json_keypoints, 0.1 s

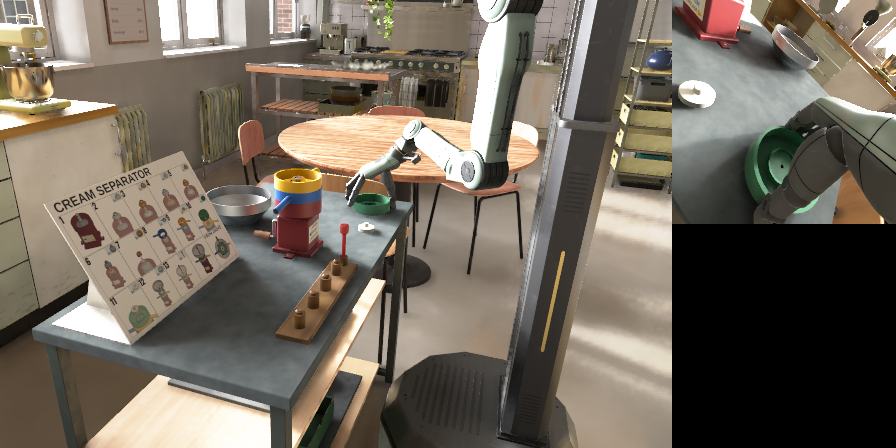R 421 -211 28, 4 1 -100, 95 31 4, 115, tips 19 -13 147, 27 125 149, 5 124 150, -16 120 145. Base. Camera 64 1337 599, 27 -88 -38, -95 -30 3
{"arm": {"points": [415.9, -212.2, 148.3, 356.9, -231.8, 25.5, 485.1, -189.4, 31.4], "thumb": [19.2, -13.3, 147.0], "index": [26.9, 125.5, 148.9], "middle": [5.1, 124.1, 149.6], "ring": [-16.0, 120.4, 145.3]}, "base": [0.0, 0.0, 0.000]}

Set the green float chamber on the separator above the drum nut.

{"arm": {"points": [416.0, -212.2, 148.1, 363.2, -229.8, 25.6, 478.6, -191.5, 30.8], "thumb": [20.2, 13.7, 152.0], "index": [26.9, 110.5, 152.9], "middle": [5.1, 115.1, 150.6], "ring": [-16.0, 119.5, 145.4]}, "base": [0.1, 0.0, 0.000]}
